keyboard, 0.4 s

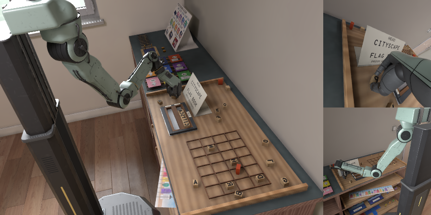R -29 925 1396, 0 100 0, 84 0 -54, 13, tips 19 31 148, 21 73 150, 8 53 86, -13 48 76. Base. Camera 1802, -7 58 81, 99 12 0

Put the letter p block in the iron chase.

> r4 s1 x13 middle 0 0 -6 ring 0 1 -5
